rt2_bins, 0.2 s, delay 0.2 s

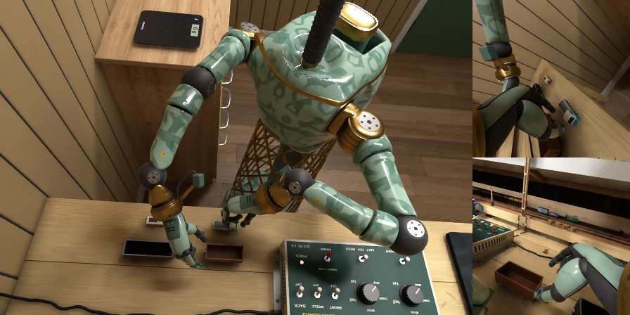R 479 125 63, -32 46 -83, 71 70 12, 30, tips 12 10 105, 13 68 105, 5 37 62. L 377 124 53, 23 13 -96, -70 71 -7, 14, tips 13 -21 104, 13 -58 105, 5 -37 63. Camera 574 258 760, -39 -32 -86, -73 68 8

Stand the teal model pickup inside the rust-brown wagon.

0 125 125 125 129 128 128 161 128 128 128 128 128 128 128 128 128 128 126 125 125 132 128 211 128 128 128 128 128 128 128 128 128
